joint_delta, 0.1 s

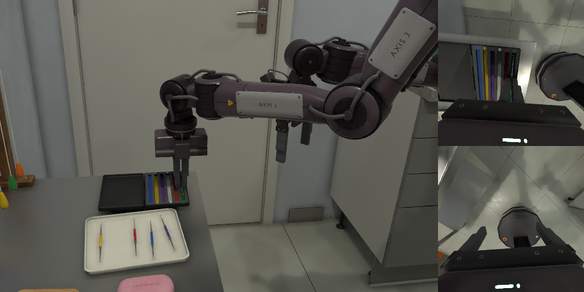R joints 6 -6 -45 92 -2 -100 47, 368 75 93, 0 0 -100, 0 -100 0, 110. L joints 19 1 4 67 5 -86 -54, 547 261 23, 0 0 -100, -71 -71 0, 4. Torso joints 805. Camera -21 923 514, 52 -74 -42, -81 -59 3

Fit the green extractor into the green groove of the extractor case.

L500500500500500500500511
